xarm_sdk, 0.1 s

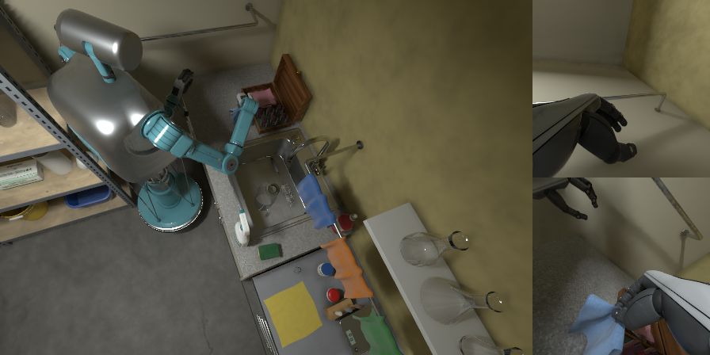R 498 -189 144, 9 11 -99, 63 76 14, 0, tips 16 44 122, 17 58 126, 4 51 123. L 427 97 191, 97 21 -11, -11 -2 -99, 34, tips 15 -22 124, 21 -71 126, 4 -71 126. Base. Camera -204 -741 1278, 39 15 -91, 64 -76 15
right.set_servo_cartesian([497.9, -189.2, 144.1, 172.1, 0.0, 140.4])
right.set_gripper_position(0)
right.move_thumb(16.2, 44.1, 122.2)
right.move_index(16.9, 58.1, 125.6)
right.move_middle(4.1, 51.5, 123.4)
left.set_servo_cartesian([427.4, 97.4, 191.5, -96.2, 0.4, -78.1])
left.set_gripper_position(299)
left.move_thumb(14.7, -22.4, 124.3)
left.move_index(21.0, -71.3, 125.7)
left.move_middle(3.6, -71.0, 125.8)
base.move(0.0, 0.0, 0.0)

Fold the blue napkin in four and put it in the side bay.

right.set_servo_cartesian([499.4, -186.0, 160.1, 172.1, 0.0, 136.4])
right.move_thumb(18.6, 65.3, 112.0)
right.move_index(19.4, 37.9, 117.3)
right.move_middle(4.4, 46.6, 121.2)
left.set_gripper_position(297)
left.move_thumb(14.9, -22.8, 124.4)
left.move_index(20.9, -70.9, 125.6)
left.move_middle(3.7, -70.2, 125.7)
base.move(0.0, 0.1, 0.0)
